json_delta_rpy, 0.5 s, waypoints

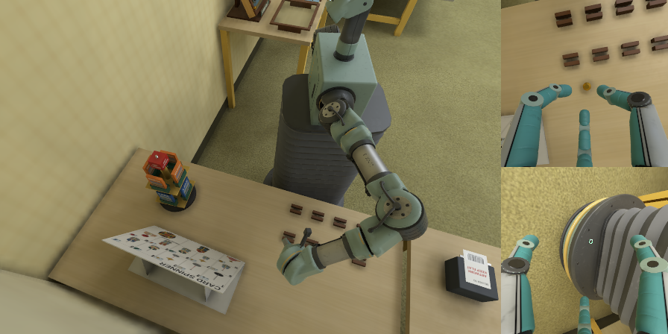R -79 -313 407, -12 48 -87, 42 82 39, 142, tips 0 -82 147, 71 41 147, -71 41 147. L 146 577 896, -12 -35 -93, -99 -6 15, 45, tips 0 30 147, 26 -15 147, -26 -15 147. Base. Camera 270 813 1820, 5 -53 -85, -100 -7 -1

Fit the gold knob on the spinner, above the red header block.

{"right": {"position": {"x": 0.3, "y": 0.1, "z": 0.2}, "rotation": {"roll": 0.0, "pitch": 0.1, "yaw": 0.0}, "middle": {"middle_x": 0.1, "middle_y": 0.0, "middle_z": 0.0}}, "left": {"position": {"x": -8.8, "y": -7.8, "z": -65.6}, "rotation": {"roll": 15.7, "pitch": -8.8, "yaw": -38.4}, "grip": 0.31, "thumb": {"thumb_x": 0.0, "thumb_y": -0.2, "thumb_z": -0.1}, "index": {"index_x": 0.3, "index_y": 0.1, "index_z": 0.3}, "middle": {"middle_x": 0.0, "middle_y": -0.1, "middle_z": 0.2}}}
